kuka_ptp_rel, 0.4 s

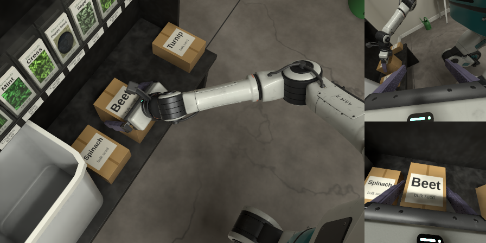R joints 54 34 -72 78 -152 53 56, 672 -214 84, 66 0 -75, 0 -100 0, 128. L joints -5 51 -10 134 94 -66 111, 299 84 225, 5 -85 -52, -95 12 -28, 128. Torso joints 88. Camera 326 72 992, 17 -34 -92, -85 -52 3

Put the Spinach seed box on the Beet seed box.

R: PTP_REL {A1 1.20, A2 2.65, A3 1.07, A4 6.25, A5 1.35, A6 4.50, A7 0.25}
R: GRIP(123.7)
